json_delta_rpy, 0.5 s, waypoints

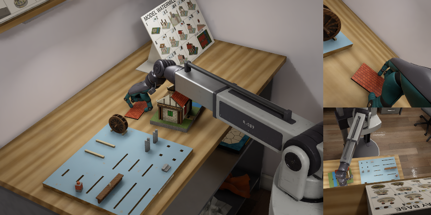R 685 -415 857, 1 -1 -100, 98 -17 1, 27, tips 15 13 113, 15 78 112, 7 32 73, -8 30 67, -17 31 59. Base. Camera 192 1135 1954, 21 -80 -56, -97 -24 -2

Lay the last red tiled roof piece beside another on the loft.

{"arm": {"position": {"x": 0.0, "y": 0.4, "z": 3.0}, "rotation": {"roll": 0.1, "pitch": 0.7, "yaw": 0.0}, "grip": 0.32, "thumb": {"thumb_x": 0.0, "thumb_y": -1.0, "thumb_z": 2.0}, "index": {"index_x": 0.0, "index_y": 6.0, "index_z": 5.7}, "middle": {"middle_x": 0.0, "middle_y": 0.0, "middle_z": -0.2}, "ring": {"ring_x": -0.5, "ring_y": 0.0, "ring_z": -0.6}, "little": {"little_x": 0.4, "little_y": 0.0, "little_z": 0.6}}, "base": {"forward": 0.2, "left": -0.2, "turn_left": 0.0}}
